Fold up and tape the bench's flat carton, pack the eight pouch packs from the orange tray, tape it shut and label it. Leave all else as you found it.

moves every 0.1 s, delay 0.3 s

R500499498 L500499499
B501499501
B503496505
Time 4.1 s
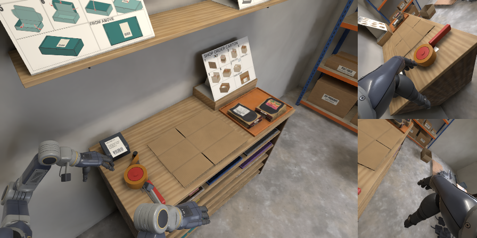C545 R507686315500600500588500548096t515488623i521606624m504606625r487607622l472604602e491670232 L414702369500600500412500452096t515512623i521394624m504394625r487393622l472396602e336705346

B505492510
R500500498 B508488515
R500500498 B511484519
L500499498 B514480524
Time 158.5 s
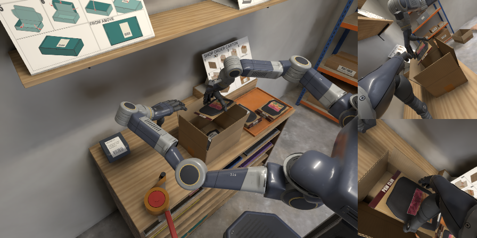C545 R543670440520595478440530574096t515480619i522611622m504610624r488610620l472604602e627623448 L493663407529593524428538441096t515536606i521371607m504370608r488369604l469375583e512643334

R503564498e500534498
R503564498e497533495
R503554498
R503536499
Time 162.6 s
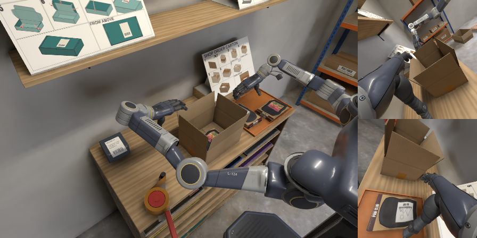C545 R601695487500600494408497460096t515471613i521623613m504623615r488623611l471619590e682656455 L493662408529593524428537441096t515536606i521371607m504370608r488369604l469375583e512643335

R502504500501494499500
R501499499501499500500
hold
R501503499
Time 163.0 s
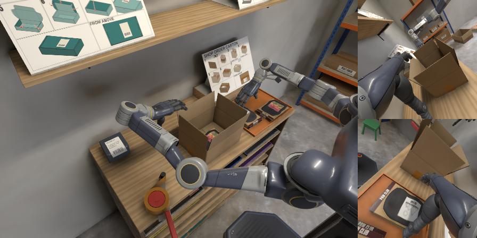C545 R603703487501600497424499436096t515471613i521623613m504623615r488623611l471619590e676656456 L493663408529593524428537441096t515536606i521371607m504370608r488369604l469375583e512643334

R503519500500502500500
R504537499500503500500
R505543499500503500500
R505540499500502500500e497515494
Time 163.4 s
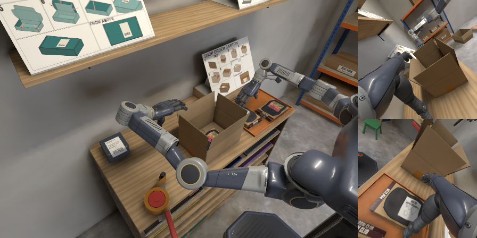C545 R604706487501600497423499436096t515471613i521623613m504623615r488623611l471619590e676658456 L493662408529593524428537441096t515536606i521371607m504370608r488369604l469375583e512643334

R504530498e497509496
R502519498
R501509499
hold
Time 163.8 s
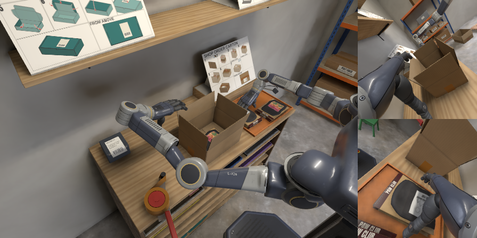C545 R605722487501600496421499439096t515471613i521623613m504623615r488623611l471619590e676664453 L493663408529593524428537441096t515536606i521371607m504370608r488369604l469375583e512643334

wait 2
Rt500505503i500494504m500495504r500495504l501495505
R501500499
Ri500494504m500494504r500495504l500495505
Ri500495503m500494503r500495504l500495504
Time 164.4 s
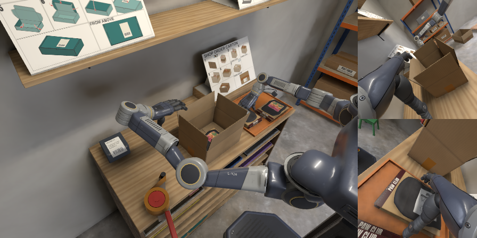C545 R605726487501600497421499439096t515471613i521623613m504623615r488623611l471619590e675666453 L493662408529593524428537441096t515536606i521371607m504370608r488369604l469375583e512643334

Rt500501501i500495503m500494503r500494504l500495504
R500500499t500502501i500499500m499500500r500494504l500496503
Rt500503502m500501500r500495503l500496503
R501500499t500504501i500497501m500499500
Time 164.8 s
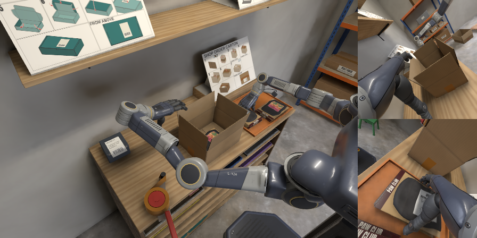C545 R605726487501600497421499439096t515476616i521616618m504616619r488617616l472612596e675666452 L493663408529593524428537441096t515536606i521371607m504370608r488369604l469375583e512643334

Rt500510503i500494503m500496501r500496501
Rt500514504i500492503m500495501
R501498499t500511504i500492503r500495501
R500493499500501500500t499511504i500490504m500495502r500494502l500499501
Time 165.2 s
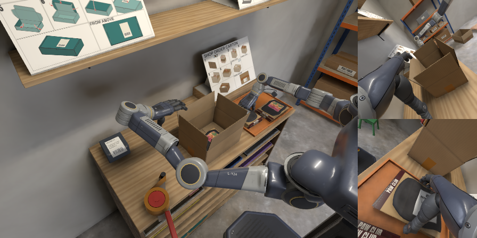C545 R605726487501600497421499439096t515479618i521614619m504614620r488612620l472607600e675666452 L493663408529593524428537441096t515536606i521371607m504370608r488369604l469375583e512643334

R499472500500502500500
R498450500500505500500t498512503
R495441498500514500500t497512503e517481505
R492443497499524500500e521483502
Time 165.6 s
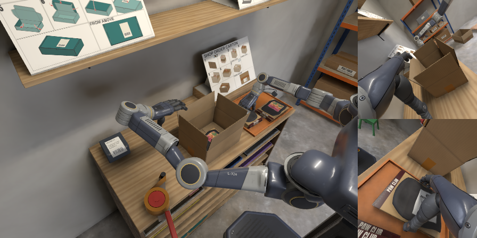C545 R605725487501600496421499439096t516481619i521614619m504613621r487612619l472607601e675666453 L493663408529593524428537441096t515536606i521371607m504370608r488369604l469375583e512643335

R490448497498529501500e520487500
R488451497498531501500e516486501
R486453496497532499500e512482502
R485455495497532499500t496510503r501493502e506476505
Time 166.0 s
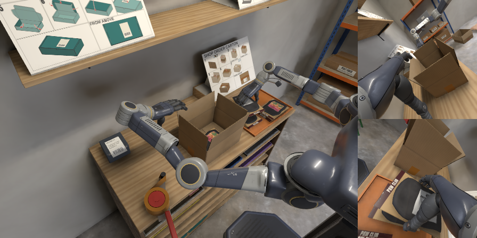C545 R602699487500600496408499462096t516482619i521614619m504613622r487612619l472606601e685658454 L493662408529593524428537441096t515536606i521371607m504370608r488369604l469375583e512643334

R482457493498531498500
R479458489498531496500
R472463482497528495500
R465471474497525494500e469461511
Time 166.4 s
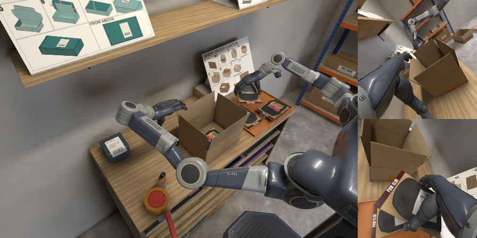C545 R596679485499600493400499509096t515481619i521614619m504613622r487612619l472606601e689647456 L493663408529593523428537441096t515536606i521371607m504370608r488369604l469375583e512643335

R456482463498521493500e454465509
R449490455498517493500e443468505
R444494449497515492500
R442496448497515492500
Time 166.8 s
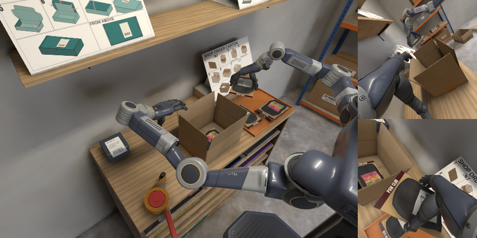C545 R585666478503599490410507544096t515481619i521613620m504612622r488612619l472606601e681635459 L493662408529593523428537441096t515536606i521371607m504370608r488369604l469375583e512643335

R443498447497515492500e420483481
R448502451498513492500e425487473
R460516461499510494500e443500475
R475534473499507497500e463513483
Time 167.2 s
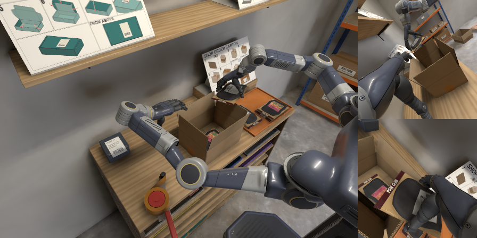C545 R558663454513598483427521565096t515481619i521613620m504612622r488612619l472606601e644621456 L493663408529593523428537441096t515536606i521371607m504370608r488369604l469375583e512643334

R490551487e485525495
R500562496500501500500e495533501
R504566499e499534503
R504566498e500532500
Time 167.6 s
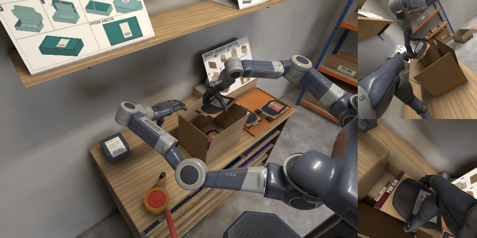C545 R542673439519596479439528574096t515481619i521613620m504612622r488612619l472606601e627625448 L493663407529593524428538441096t515536606i521371607m504370608r488369604l469375583e512644334

R503565498e500534498
R503561498e499533496
R503546498e500524496
R502528499t498510503m501496501r501492502e499515496
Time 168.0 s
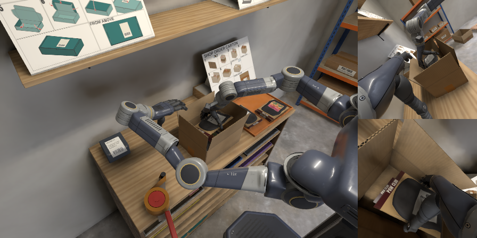C545 R543699439519596479439528574096t515481619i521613620m504612622r488612619l472606601e627636449 L493663408529593524428537441096t515536606i521371607m504370608r488369604l469375583e512643334

R502512500e500507498
R502503500
hold
hold
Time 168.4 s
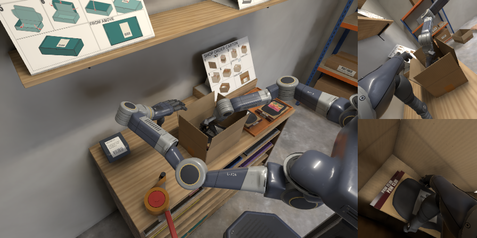C545 R543720438519596479439528574096t515481619i521613620m504612622r488612619l472606601e626647447 L493662408529593524428537441096t515536606i521371607m504370608r488369604l469375583e512643334

hold
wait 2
R503500500
hold
hold
